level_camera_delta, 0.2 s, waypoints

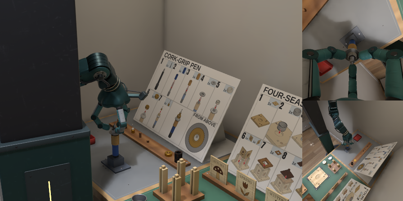R -114 656 1351, 0 100 0, -53 0 -85, 30, tips 0 -24 136, 20 12 136, -20 12 136. Base. Camera 1584, 0 38 93, 100 0 0

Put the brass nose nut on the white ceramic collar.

R513473503500490500507t500497500i503502500m497502500 B500500500
